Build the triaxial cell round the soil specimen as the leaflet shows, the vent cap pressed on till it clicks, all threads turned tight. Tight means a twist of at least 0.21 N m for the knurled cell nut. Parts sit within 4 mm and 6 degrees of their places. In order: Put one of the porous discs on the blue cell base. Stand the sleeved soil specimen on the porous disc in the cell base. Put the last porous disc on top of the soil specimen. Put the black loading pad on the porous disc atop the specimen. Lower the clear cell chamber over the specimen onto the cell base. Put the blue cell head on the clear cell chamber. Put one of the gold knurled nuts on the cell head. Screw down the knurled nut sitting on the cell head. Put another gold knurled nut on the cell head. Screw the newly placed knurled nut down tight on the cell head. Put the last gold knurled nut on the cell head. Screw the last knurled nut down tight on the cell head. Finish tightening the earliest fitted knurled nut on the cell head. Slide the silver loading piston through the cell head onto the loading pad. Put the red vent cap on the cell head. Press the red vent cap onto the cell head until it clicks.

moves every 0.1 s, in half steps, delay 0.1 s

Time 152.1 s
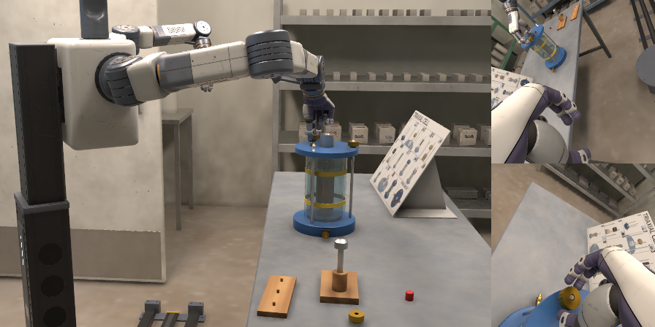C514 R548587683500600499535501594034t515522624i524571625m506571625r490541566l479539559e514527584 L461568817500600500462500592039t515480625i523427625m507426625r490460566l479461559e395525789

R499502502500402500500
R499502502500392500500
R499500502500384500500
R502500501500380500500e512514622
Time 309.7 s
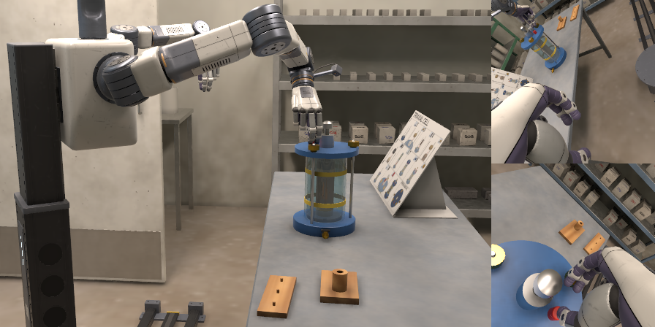C514 R545584661502600503511503401027t516526624i524568626m506567626r490540566l479539559e514513612 L460567817500600500462500592039t515480625i523427625m507426625r490460566l479461559e395525789

R504502501e498496519
R503492503t498502500
R500492503
hold
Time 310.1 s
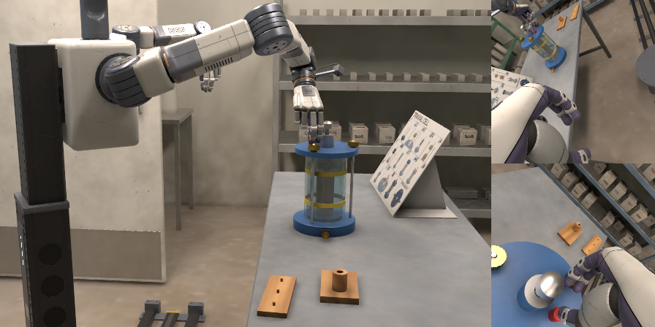C514 R546584661500600501511501401026t514527625i524568626m506567626r490540566l479539559e513512614 L461568817500600500462500592039t515480625i523427625m507426625r490460566l479461559e395525789

Rt501499500
hold
hold
hold
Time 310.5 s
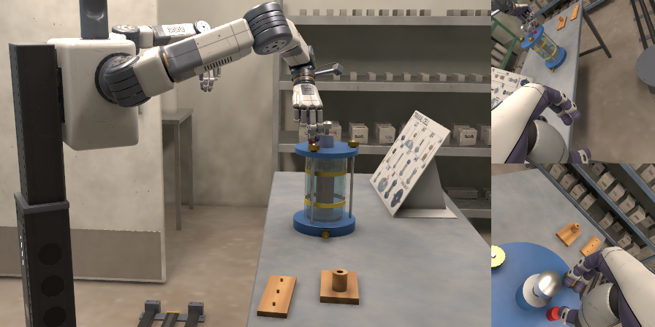C514 R545583662500600500511500401026t515527625i524568626m506567626r490540566l479539559e513512614 L461567817500600500462500592039t515480625i523427625m507426625r490460566l479461559e395524789

R502500514
R500500528t500503499i500498499m500499499
R499508533t500502500i500497500m500498500
R500518526t500506500i500494500m500495500
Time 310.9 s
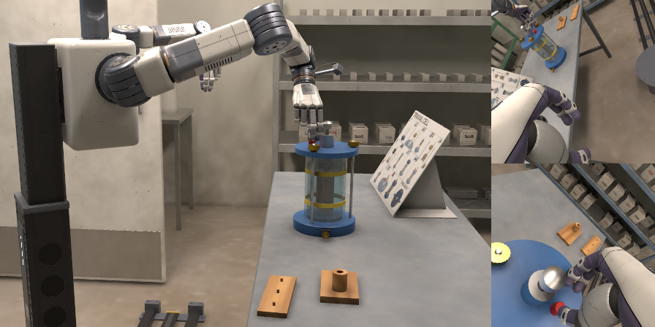C514 R546583665500600500511500401024t515528624i524567625m506567625r490540566l479539559e513512617 L461567817500600500462500592039t515480625i523427625m507426625r490460566l479461559e395524789

R500528513t500504500
R502530504t500505500i500494500m500495500
R501522498t500505500i500494500m500495500
Ri500494500m500495500
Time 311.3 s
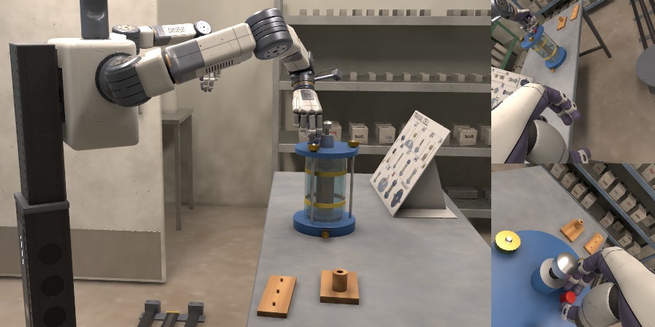C514 R546588667500600500511500401013t515532625i524560626m506561626r490540566l479539559e514515620 L461567817500600500462500592039t515480625i523427625m507426625r490460566l479461559e395524789

Rt500499500i500493500m500494500
Ri500493499m500500499
Rt500506498i499497498m500498498
Rt500509498m500498498r500500498l500500498
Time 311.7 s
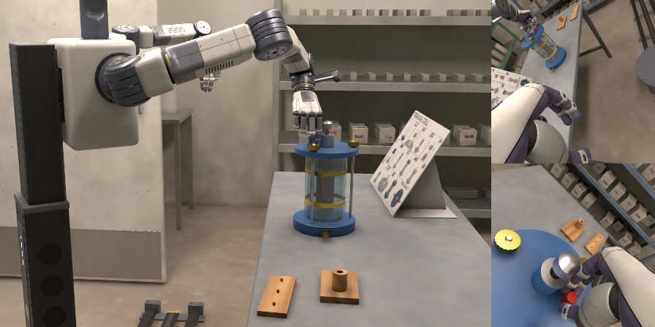C514 R546588667500600500511500401010t515531625i525555626m506559626r490540566l479539559e514516620 L461567817500600500462500592039t515480625i523427625m507426625r490460566l479461559e395524789

Ri499500499r500500497
R499500502t501507499l500500497
Ri499497499r500500497
Rr500501498l500501498
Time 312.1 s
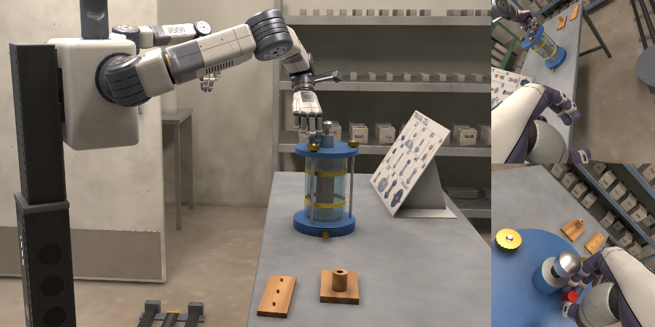C514 R546588667500600500511500401009t515534625i524557626m506560625r490540562l478539556e514516620 L461568817500600500462500592039t515480625i523427625m507426625r490460566l479461559e395525789

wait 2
R500498500
R500494500
R500492500
R500492500
R500492500
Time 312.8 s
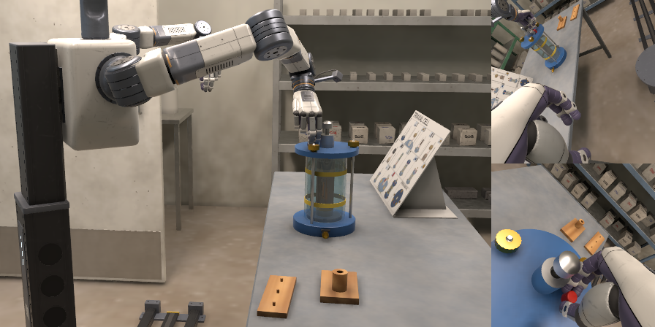C514 R546588667500600500511500401009t515534625i524557625m506560626r490541561l478540555e514515620 L461568817500600500462500592039t515480625i523427625m507426625r490460566l479461559e395525789

hold
hold
hold
hold
